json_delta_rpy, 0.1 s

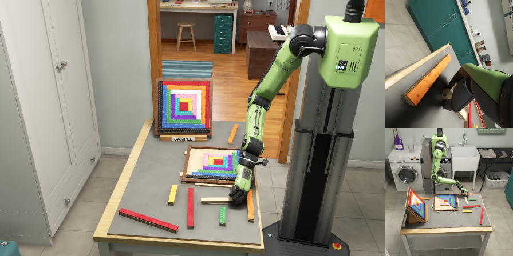R 412 -367 24, 11 -47 -88, 97 23 0, 16, tips 15 25 124, 15 69 126, 6 44 74, -10 40 66. Base. Camera 1546 -265 946, -86 -20 -47, -23 97 0

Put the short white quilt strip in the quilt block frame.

{"arm": {"grip": 0.13, "thumb": {"thumb_x": 0.2, "thumb_y": 3.3, "thumb_z": 0.0}, "index": {"index_x": 0.1, "index_y": -4.5, "index_z": 0.0}}}
